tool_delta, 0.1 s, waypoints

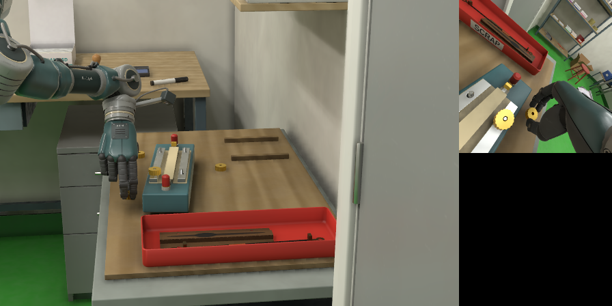R -204 574 1447, -1 100 0, 11 0 -99, 21, tips 16 30 123, 24 67 125, 6 65 124, -10 41 59, -21 40 53. Base. Camera 623, 0 32 95, 100 0 0

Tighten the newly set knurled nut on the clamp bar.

R500500497500500500497t500502500i500499500m500499499r500502499l501500500 B500500501
